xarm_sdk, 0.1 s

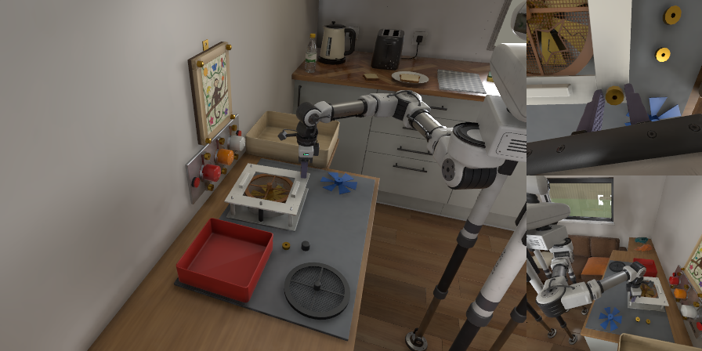R 708 -104 101, 1 0 -100, 26 -97 0, 30. Base. Camera 487 916 798, 29 -77 -57, -94 -34 0
arm.set_servo_cartesian([708.5, -104.0, 101.3, 179.8, -0.4, 15.2])
arm.set_gripper_position(233)
base.move(0.0, 0.0, 0.0)

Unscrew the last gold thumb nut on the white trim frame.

arm.set_servo_cartesian([708.4, -103.9, 101.3, 179.6, -0.2, 10.2])
arm.set_gripper_position(287)
base.move(-0.1, -0.1, 0.0)
